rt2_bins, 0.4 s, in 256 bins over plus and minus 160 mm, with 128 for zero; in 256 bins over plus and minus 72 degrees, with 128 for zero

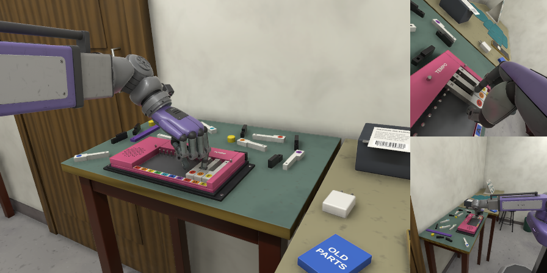R 576 -144 904, -4 -9 -100, -10 -99 9, 12, tips 14 24 122, 18 68 122, 7 34 77, -8 30 70, -17 31 62. Base. Camera 31 -453 1214, 83 42 -37, 43 -90 -7

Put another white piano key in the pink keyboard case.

0 137 117 139 130 127 128 222 129 130 128 126 130 129 128 131 135 128 129 134 127 129 133 128 128 128
